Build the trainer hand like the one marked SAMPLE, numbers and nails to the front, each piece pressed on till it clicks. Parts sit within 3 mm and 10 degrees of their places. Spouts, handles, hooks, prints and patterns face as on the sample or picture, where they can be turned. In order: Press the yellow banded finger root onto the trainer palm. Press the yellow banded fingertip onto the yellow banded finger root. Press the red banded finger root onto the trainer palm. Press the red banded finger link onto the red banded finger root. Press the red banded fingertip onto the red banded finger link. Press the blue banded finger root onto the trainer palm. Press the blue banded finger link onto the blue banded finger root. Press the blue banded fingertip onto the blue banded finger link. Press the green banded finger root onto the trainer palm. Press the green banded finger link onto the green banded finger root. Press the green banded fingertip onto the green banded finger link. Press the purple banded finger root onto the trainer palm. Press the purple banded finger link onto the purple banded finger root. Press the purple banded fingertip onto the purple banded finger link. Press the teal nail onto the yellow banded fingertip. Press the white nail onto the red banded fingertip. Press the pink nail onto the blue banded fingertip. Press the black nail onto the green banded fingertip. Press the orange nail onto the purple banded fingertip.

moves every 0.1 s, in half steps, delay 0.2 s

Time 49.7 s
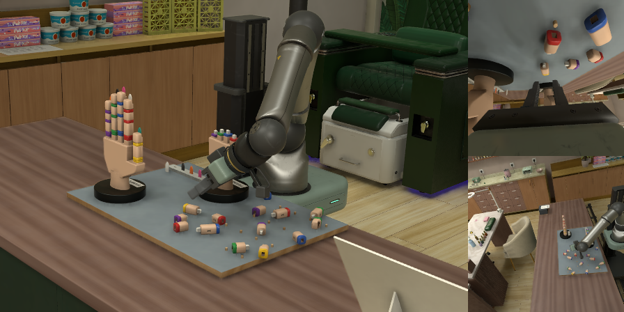C518 R484655654434566536451499413026e544570709

hold
hold
hold
R497512500500498500500
R496524502
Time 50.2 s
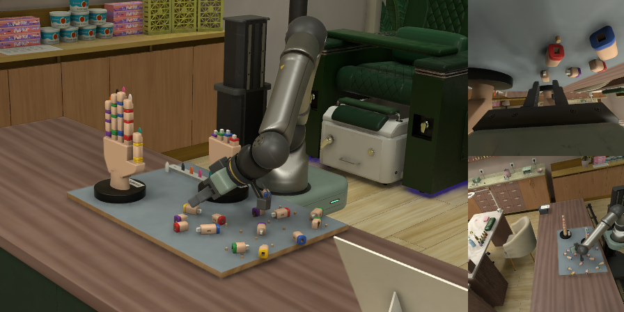C518 R484658654433564537451500413026e545573706

R498528503
R499524502
R500516500
hold
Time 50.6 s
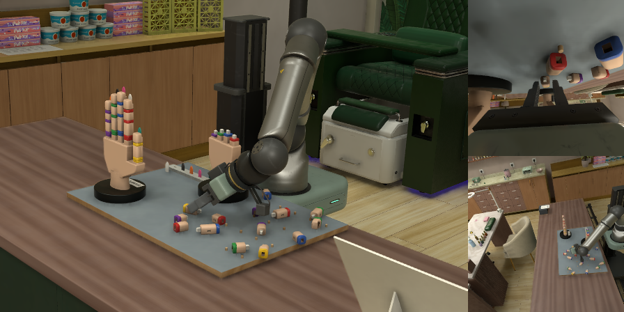C518 R483662654433564537452500412026e545574705

hold
R502502501501500498473
hold
R500502500
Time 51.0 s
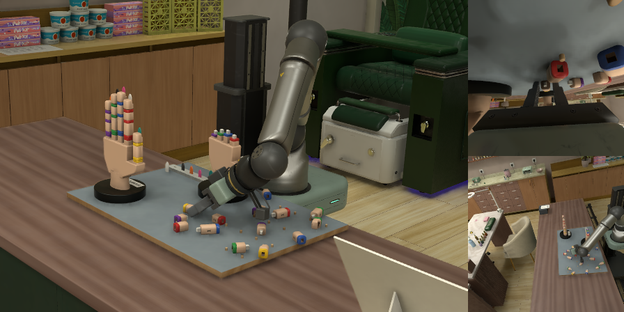C518 R483664654433564537452500412026e545575704

hold
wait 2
R500486500497500498500
R501472498494500495500
R503466500486500489500
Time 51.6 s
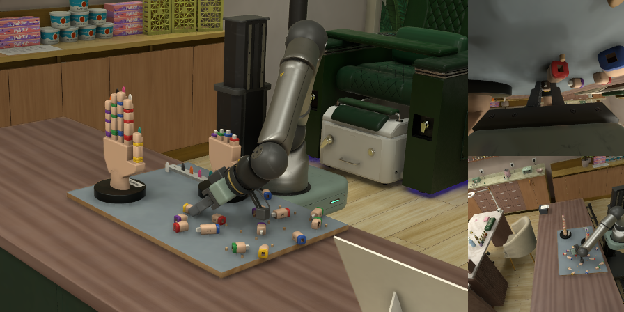C518 R483663654433564537452500412017e545575704

R507466498479502484500
R510464500473504479500
R513466502470504477500
R514466505471504475500
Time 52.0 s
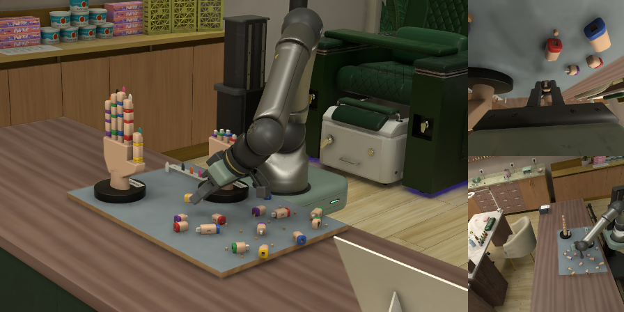C518 R484656654440575529451494413017e543569711

R518468503471504475500
R519468504471506475500
R520466507474506475500
R518468509475506473500
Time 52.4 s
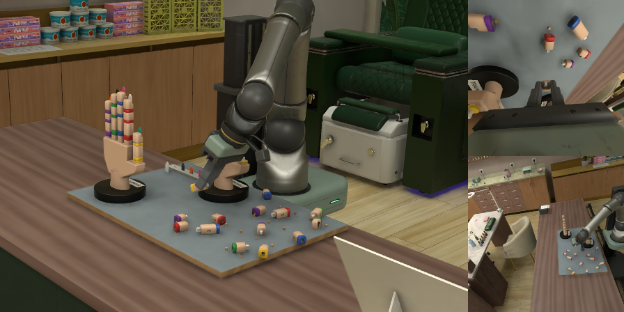C518 R488649655456589511446483418017e539561725

R520468510473506472500
R524468511473506472500
R525470514476506472500
R525470514477506470500
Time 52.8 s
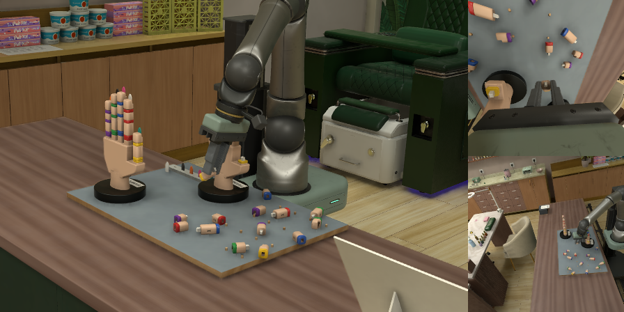C518 R492641657475597493438479424017e536556739

R524470515477506470500
R525472517477506470500
R527472518479506469500
R526474522479506469500
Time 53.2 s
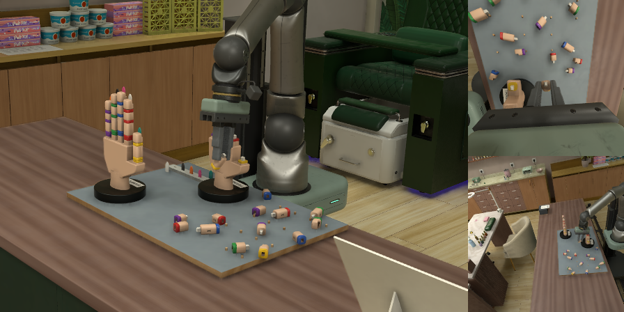C518 R498634660496597476430481431017e535553752

R526478525480506467500
R527482528481504468500
R527486528481504468500
R525492529484504468500
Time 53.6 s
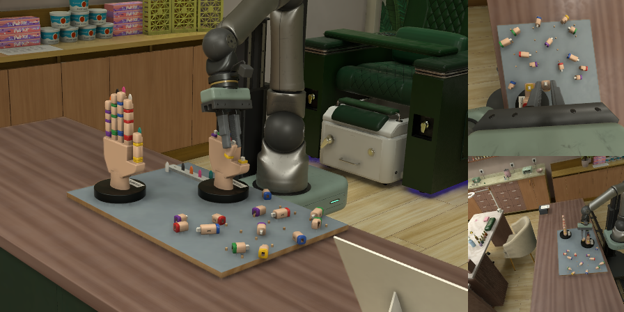C518 R504629665518590461423488437017e536552763

R519500527486504469500
R514506518490502480500
R507510510494500491500
R503512502498500496500
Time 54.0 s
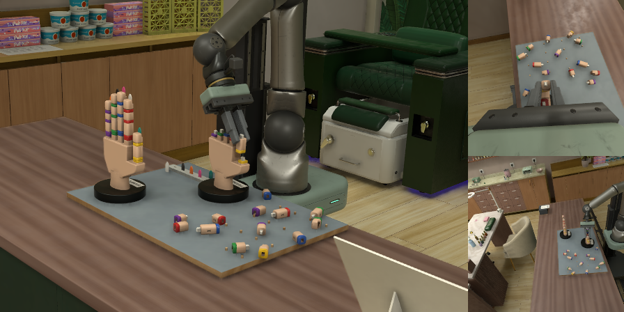C518 R509628671536578449419498441017e536552771

R500508500
R500506500
hold
hold
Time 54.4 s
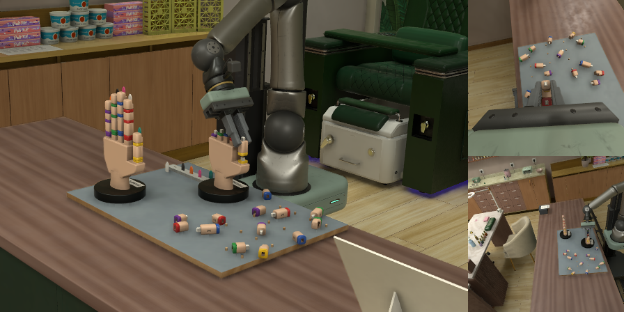C518 R510630672538576448419500441017e536552771

hold
R500504500502500501500
R501508498
R501512498
R500516500502500501500
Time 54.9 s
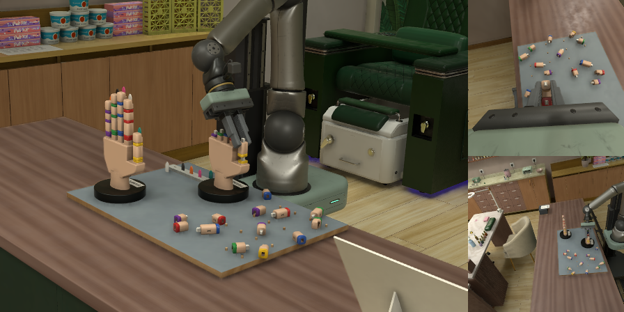C518 R510631672537577448419500441017e536552771

R501522498
R501530498505500504500
R502536497
R502536497508500503500
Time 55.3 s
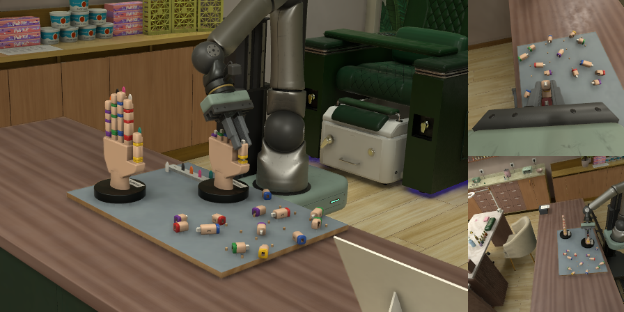C518 R510631672538577448419499441018e536552770

R502528497
hold
hold
hold
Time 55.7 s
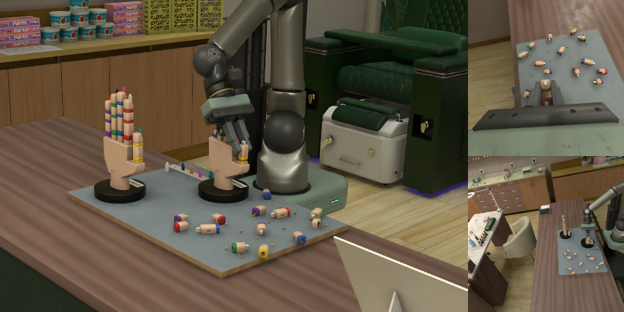C518 R510634671537578449419500441018e536552769

R501528498
R501532498
R502536497505500504500
R502540497
hold
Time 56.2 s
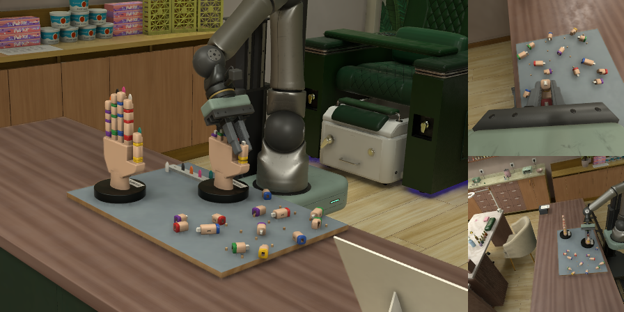C518 R510634671537578449419499441018e536552769

R502540497
hold
R502536497501500498500
hold
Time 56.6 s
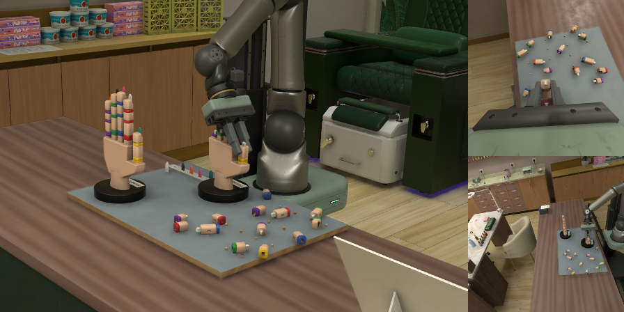C518 R510635671535579451420499441018e536552768

R501534498
R501520498500500500500
R500508500502500501510
R500504500502500501509
R500504500500500500500
hold
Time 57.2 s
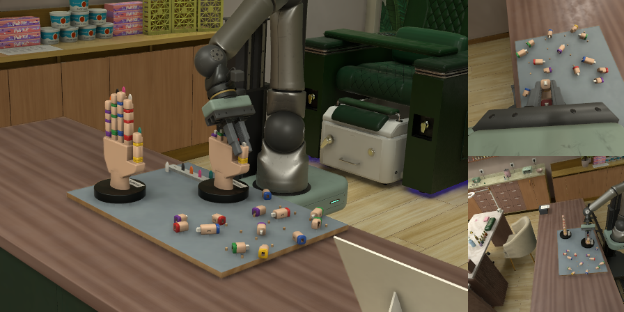C518 R510635671535580451420499441018e536552769

hold
hold
R492482511
R484464521
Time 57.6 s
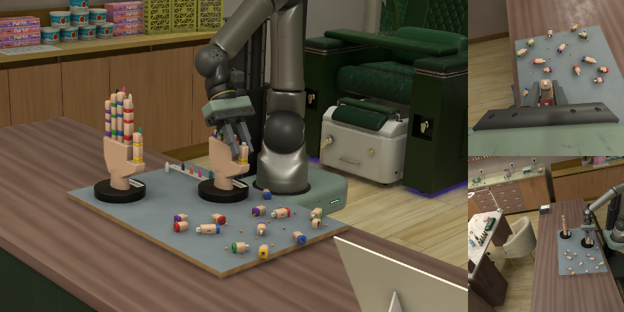C518 R510635671535580451420499441027e536552769

R486458519506500505500
R490464513513500510500
R498474503519500514500
R502484497525500517500
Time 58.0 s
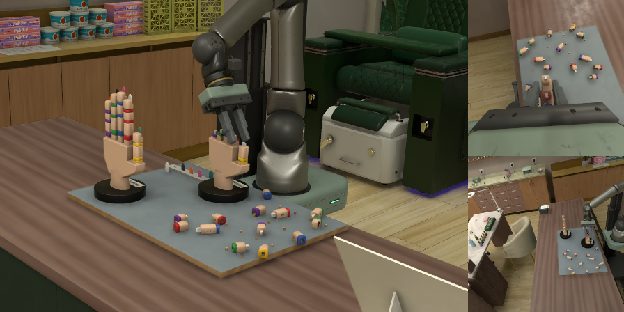C518 R508628675533582454420499440027e536552773

R507492490528500519500
R507494490527500521500
R507498490527500521500
R507500490527500521500
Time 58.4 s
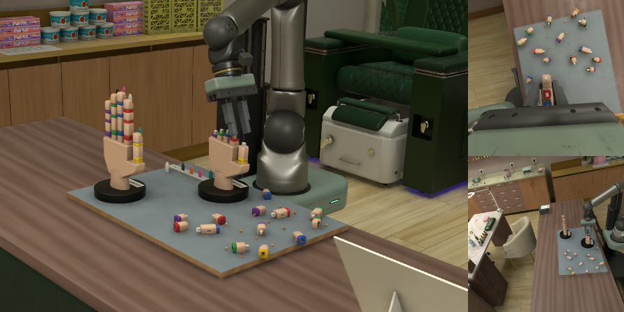C518 R508624674521593471420500440027e537552771

R507504490527500518500
R505508494525500517500
R502512497521500516500
R501512498514500511500
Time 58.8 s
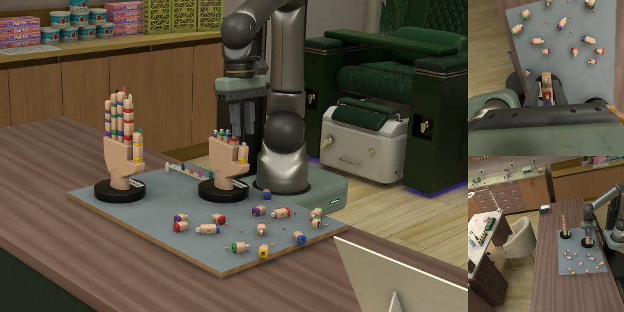C518 R510624672507599491420500440027e537552762

R500508500506500505500
hold
R500500500500500500500
R500500500500500500473
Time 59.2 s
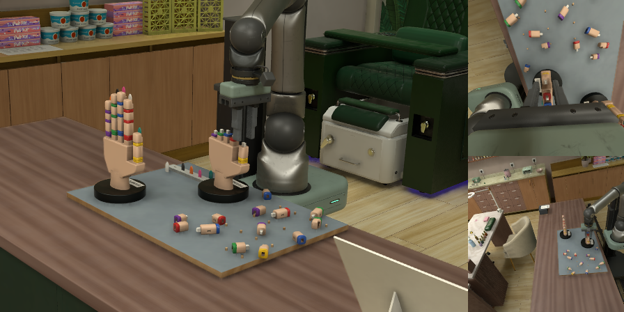C518 R510626672500600500420500441027e537552757

hold
hold
hold
hold
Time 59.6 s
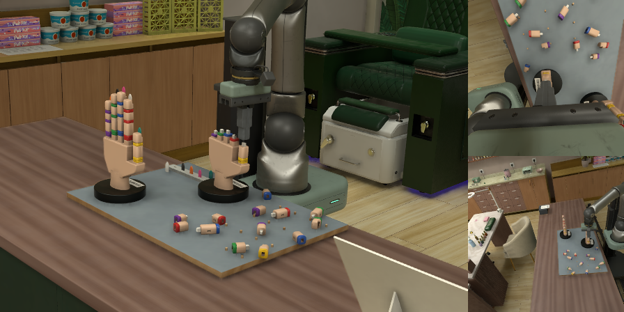C518 R510626672500600500420500441000e537552757

hold
R500506500
R500514500
R500518500
R500518500
R502522501
R502532501
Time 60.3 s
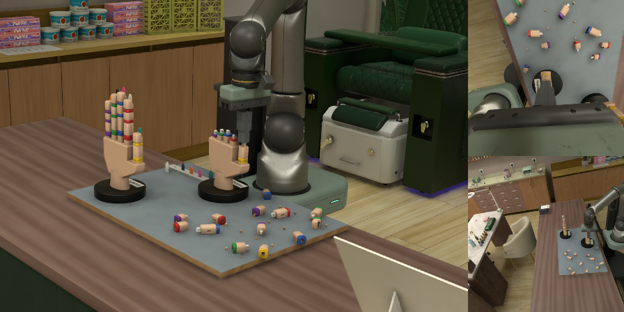C518 R510628672500600500420500441000e537552756

R502538501
R503542500
R503542500504500498500
hold
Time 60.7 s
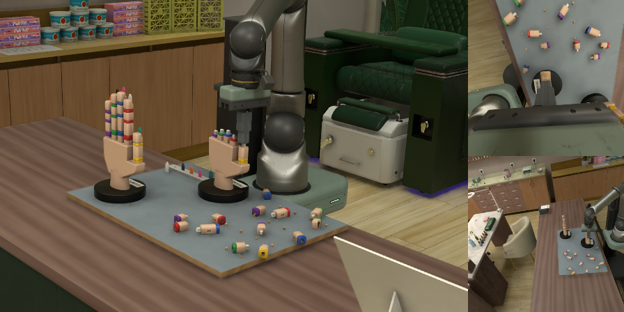C518 R510629672499600498420499441000e537552757

hold
R502530501
R503516500
R501502498
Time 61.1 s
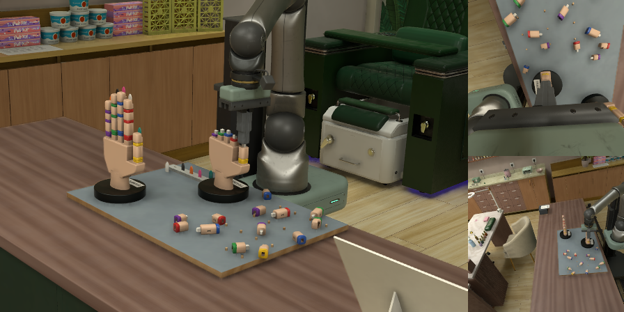C518 R510629672500600498420499441000e537552757

R502486497501500498526
R501474498500500500500
R500470500
R500482500
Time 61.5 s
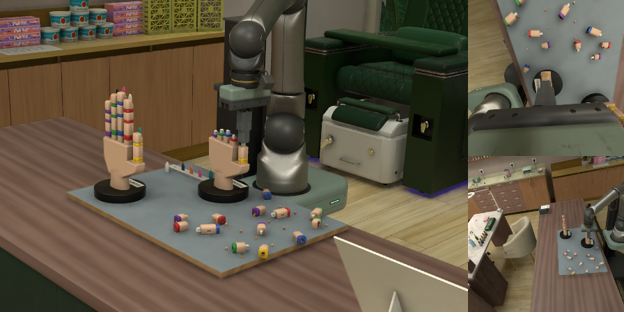C518 R510627672500600500420501441000e537553756

hold
R500500500
hold
hold
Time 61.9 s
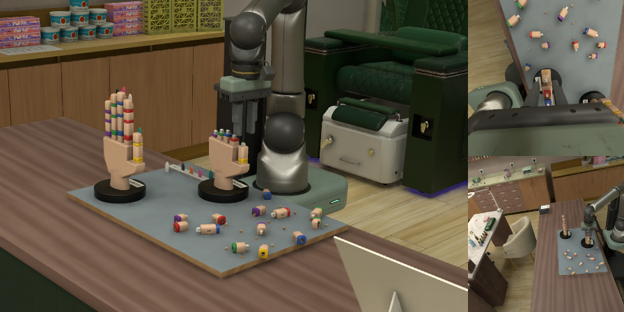C518 R510623672500600500420500441026e537552757

hold
R503496482496506499500
R507494458492512501500
R510506430486518502500
R514522408480524500500
R515532398478528499500
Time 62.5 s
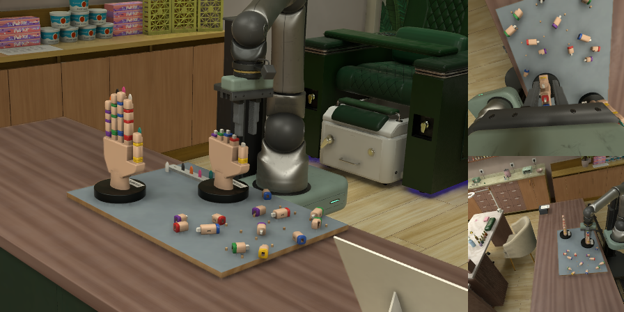C518 R511623665499600496416497446026e537552755

R517538395477530497500
R518542393475530496500
R518544393474530495500e495518441
R516548396475528493500
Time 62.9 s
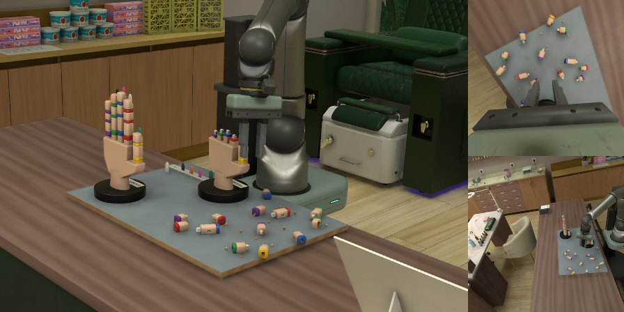C518 R514630643498598480406491466026e537555743

R512548398475528493500
R516552399473528492500
R517558405473526489500
R513564417476526489500
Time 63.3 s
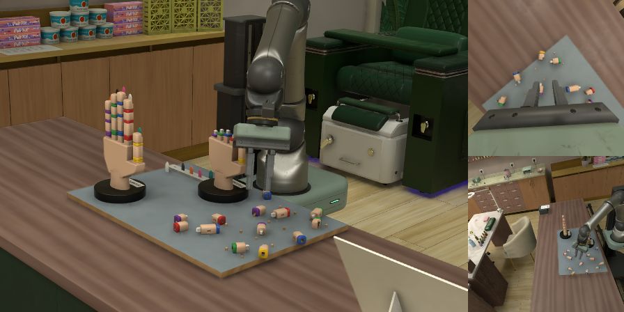C518 R518640619496593462401491490026e536559729

R510566430477524490500
R505556456483516492500
R502542484491508496500
R501522496
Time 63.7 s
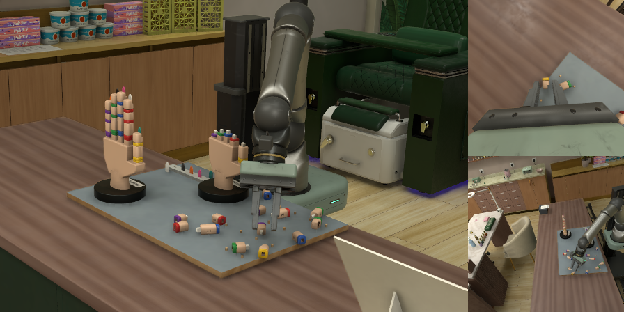C518 R520654602495585448400499509026e538566715

R501510498
hold
hold
hold
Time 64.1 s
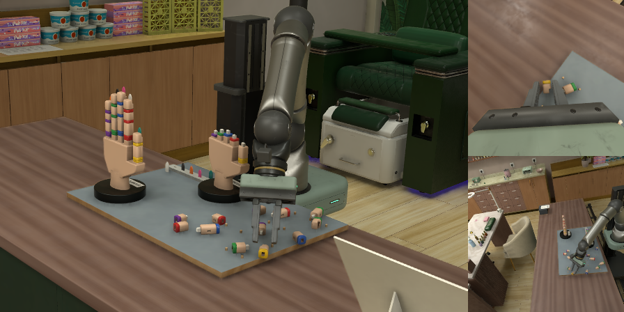C518 R520658601494584446401500511026e538568712

R499510502
R499522502499498502500
R499526502
R499524502
R500516500
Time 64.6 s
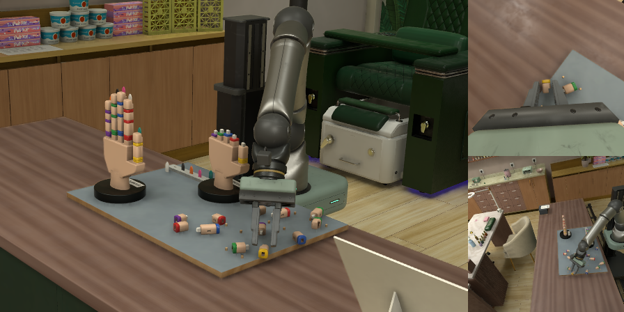C518 R520661601494584446401500510026e538569712

hold
hold
R500500500500500500474
hold
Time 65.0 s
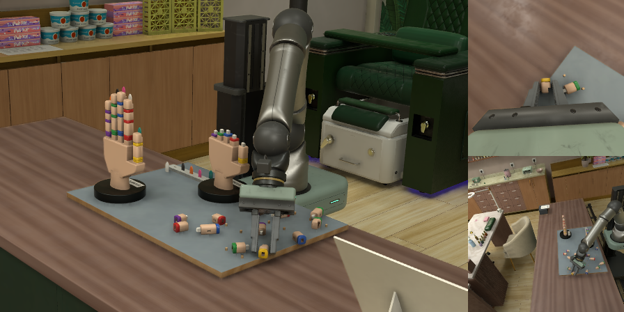C518 R520664602494584446401500510026e537569711

hold
hold
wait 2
R500484500501502498500
R500470500501504496500
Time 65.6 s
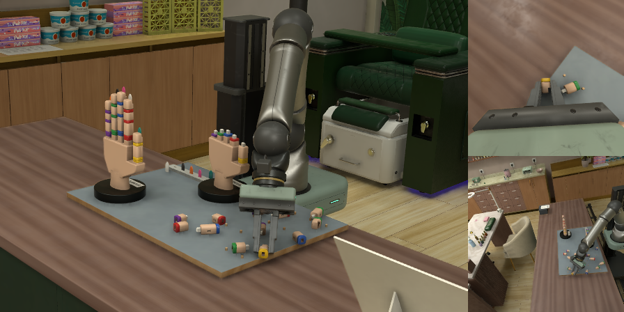C518 R520664602494584446401500510018e537569711

R500464507502510487500
R499466514504518478500
R500466520505520474500
R501470526506522472500
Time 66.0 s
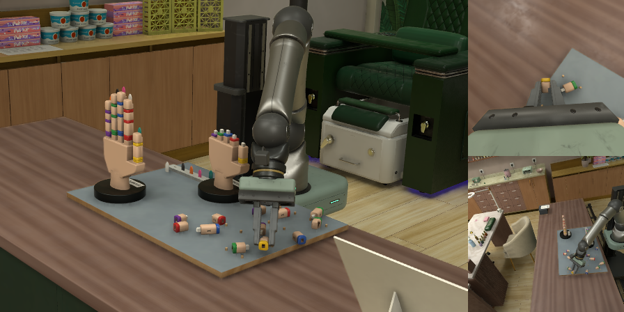C518 R520659602496584447401505514018e537568713

R497472530506524472500
R497474533506524472500
R495476534509524472500
R496478535509524472500
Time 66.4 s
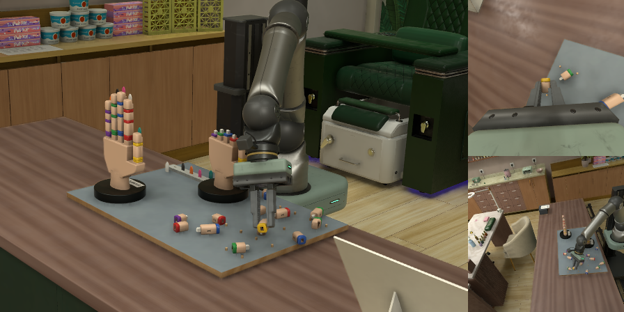C518 R520652608505586450408524532018e535565718

R496478535508524473500
R496478535509524474500
R496480535509524474500
R495480536509524474500
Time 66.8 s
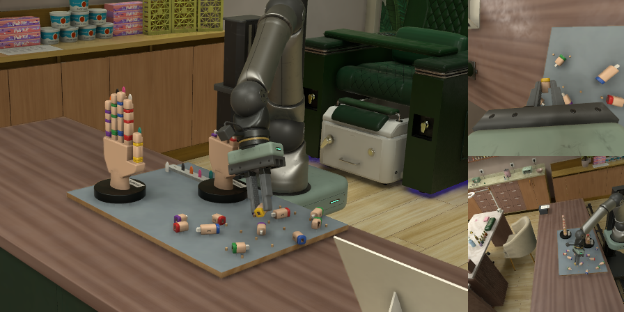C518 R519647616515587453423540550018e533562724

R495478536509526474500
R496480535509526474500
R495482536509526474500
R493482535511526476500
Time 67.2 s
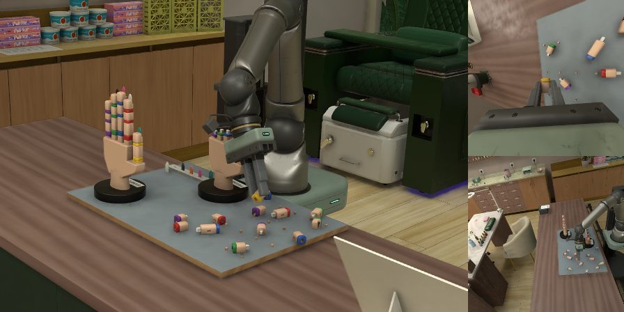C518 R518642624523586455444549566018e532559730

R495482536511526476500
R495482536508526476500
R495482536508526476500
R495482536508526476500
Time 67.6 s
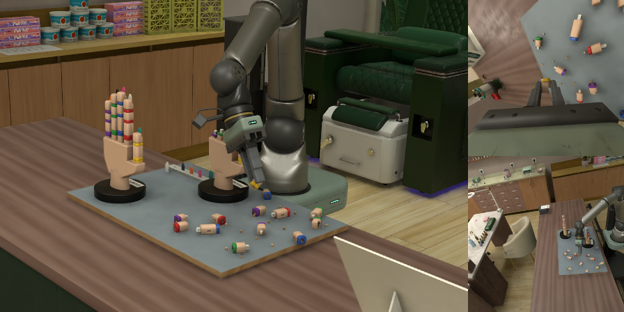C518 R517638632531585456469552579018e532557736

R495482536508526476500
R493482535508528476500
R493482535508528476500
R495482536508526476500
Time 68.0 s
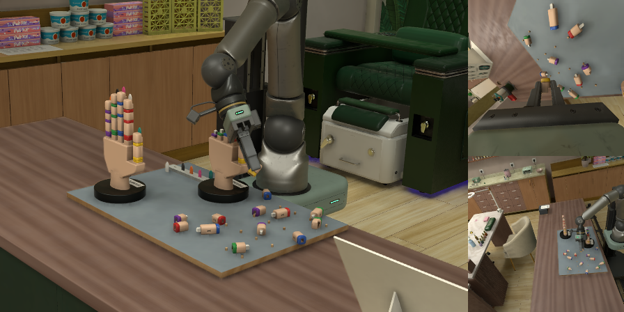C518 R516634640537581454496551586018e532555743

R493484535507526475500
R493486535507526475500
R493484535507526475500
R493482535507526475500
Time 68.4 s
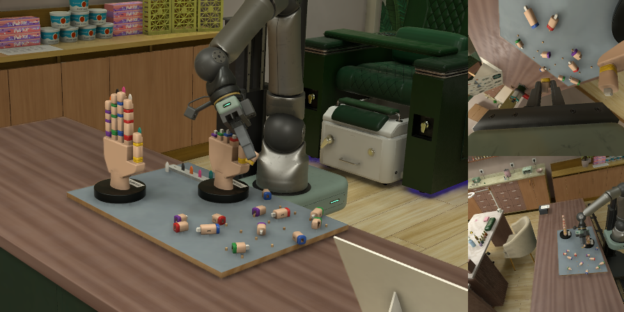C518 R515630648542576450523544587018e533553750

R492484537507526475500
R494484538505526474500
R493486535505526474500
R492486537505524474500
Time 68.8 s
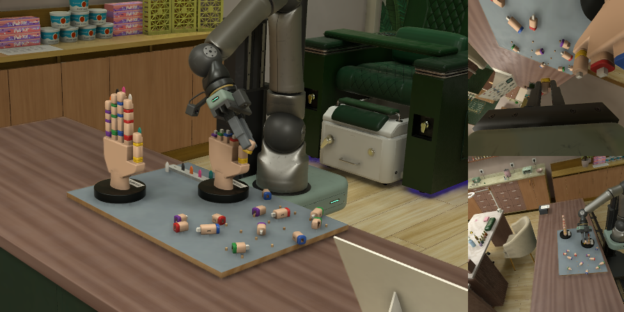C518 R513626656545570445549533581018e534552758

R492486537506522472500
R492488537506524472500
R493492535505522474500
R494496531504518475500
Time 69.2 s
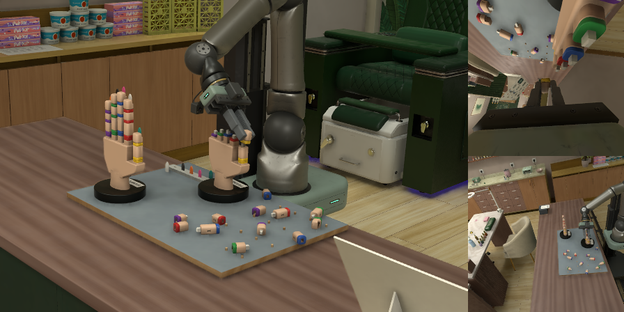C518 R511623664548562438569517571018e536552766

R496506519503512482500
R498512509502506491500
R499512504
R499508502
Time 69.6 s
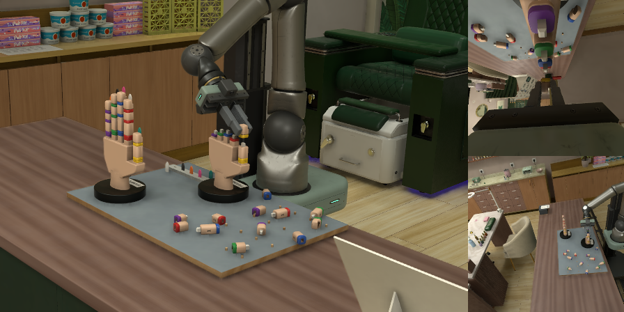C518 R510622671550555433580501560018e537552770

R500504500
hold
R500502500
hold
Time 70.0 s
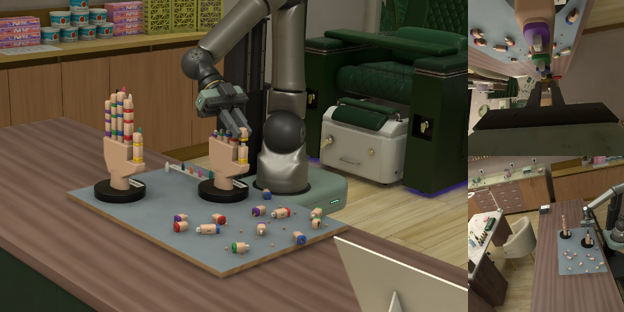C518 R510624671550555433580500560018e537552770

R500500500500502500500
hold
hold
R501504498
